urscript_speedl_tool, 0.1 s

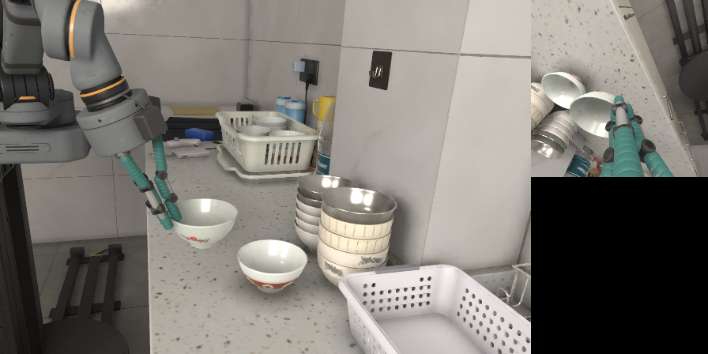R -142 275 611, 34 93 17, -81 37 -44, 8. Camera 394, 1 31 95, 100 -5 0

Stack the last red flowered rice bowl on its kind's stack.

speedl(in_tool([-0.172, -0.160, 0.010, 0.00, -0.14, -0.34]), a=5)
rq_move(254)
